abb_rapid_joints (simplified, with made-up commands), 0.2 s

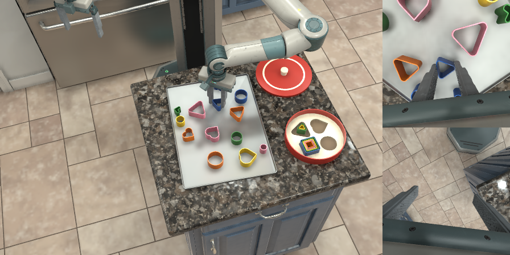R joints 103 50 -84 126 106 -98 77, 469 -230 235, 0 0 -100, 0 100 0, 128. L joints 74 59 -81 121 -100 89 56, 504 309 32, 0 0 -100, -9 -100 0, 39. Torso joints 766. Base. Camera 1483 633 1481, -49 -22 -84, -33 94 -6
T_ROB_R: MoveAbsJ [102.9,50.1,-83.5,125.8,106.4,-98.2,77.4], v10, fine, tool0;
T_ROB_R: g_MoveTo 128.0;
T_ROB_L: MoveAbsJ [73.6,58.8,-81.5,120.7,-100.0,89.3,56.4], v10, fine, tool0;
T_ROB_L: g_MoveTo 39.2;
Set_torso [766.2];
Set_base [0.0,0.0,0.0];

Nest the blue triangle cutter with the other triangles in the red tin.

T_ROB_L: MoveAbsJ [74.9,59.0,-80.7,121.2,-98.5,90.6,56.7], v40, fine, tool0;
T_ROB_L: g_MoveTo 33.7;
